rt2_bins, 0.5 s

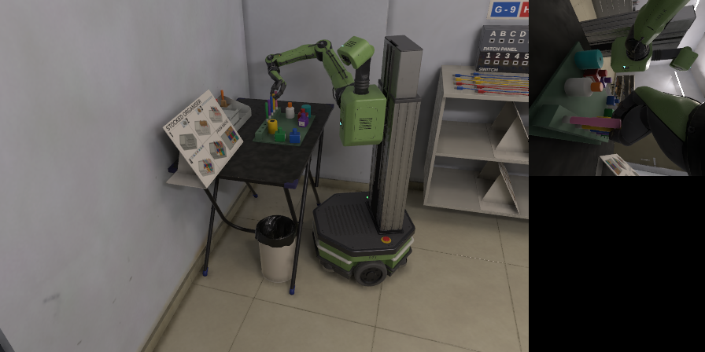R 425 -341 832, 47 61 -64, -74 67 10, 9, tips 15 35 125, 24 58 126, 7 59 125, -10 40 65. Base. Camera 484 1720 1628, 1 -85 -53, -100 3 -6

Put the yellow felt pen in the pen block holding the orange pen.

0 128 128 154 128 128 117 255 128 130 128 128 127 128 128 127 127 128 128 125 128 128 128
